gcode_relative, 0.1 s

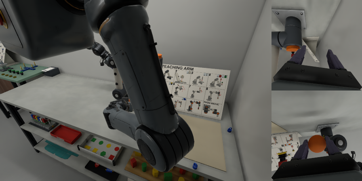R 303 -34 103, 74 40 -54, -47 88 2, 57. L 517 223 218, 36 -66 -65, 93 24 27, 72. Base. Camera -169 -490 585, 66 55 -51, 62 -78 -5

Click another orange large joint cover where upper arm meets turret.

T1 G91 G1 X-5.6 Y22.5 Z2.9 A4.3 B-2.0 C-3.2 S46.6
